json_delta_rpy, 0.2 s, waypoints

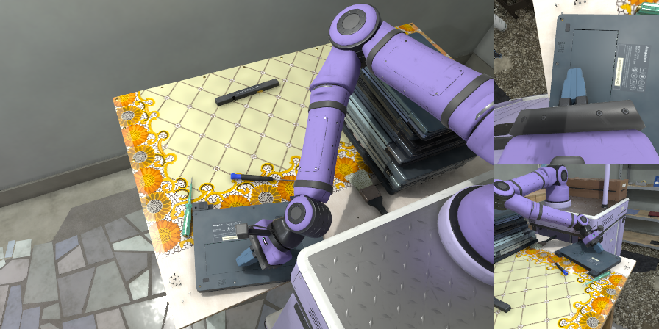R 421 358 45, 2 70 -72, 100 -3 0, 0. Camera 214 471 798, 50 -24 -83, -39 -92 4

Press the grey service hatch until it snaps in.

{"arm": {"position": {"x": -0.5, "y": 0.0, "z": -2.6}, "rotation": {"roll": -0.1, "pitch": 0.4, "yaw": 0.0}}}
